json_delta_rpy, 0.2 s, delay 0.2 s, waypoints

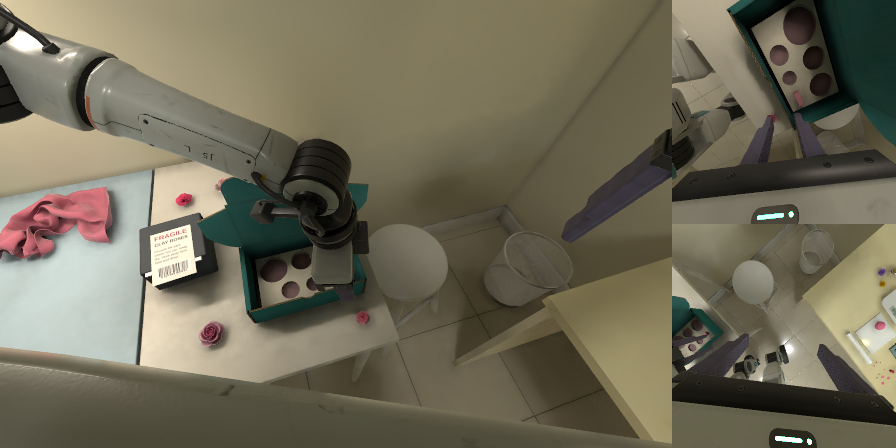R 313 -276 318, 12 -6 -99, -42 -91 0, 128. L 354 17 92, 2 -15 -99, 100 9 1, 39. Base. Head 7 55. Camera 142 9 569, 57 7 -82, 13 -99 0

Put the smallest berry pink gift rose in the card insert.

{"right": {"position": {"x": -1.2, "y": -0.5, "z": 0.3}, "rotation": {"roll": 0.7, "pitch": 0.2, "yaw": 0.0}}, "left": {"position": {"x": -32.1, "y": -35.0, "z": -28.3}, "rotation": {"roll": 11.3, "pitch": 1.1, "yaw": -20.2}}, "head": {"pan": -0.3, "tilt": -0.1}}
